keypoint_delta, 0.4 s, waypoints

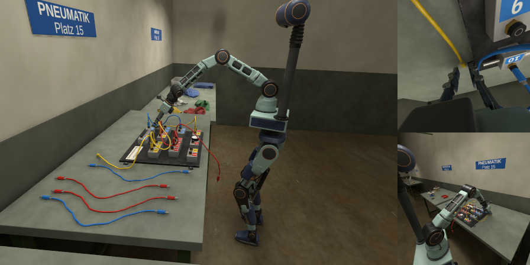R -278 528 1420, -53 84 8, -15 0 -99, 28. Base. Camera 1445, 2 38 93, 100 -4 0

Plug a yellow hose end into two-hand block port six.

R503510499499500500499500500
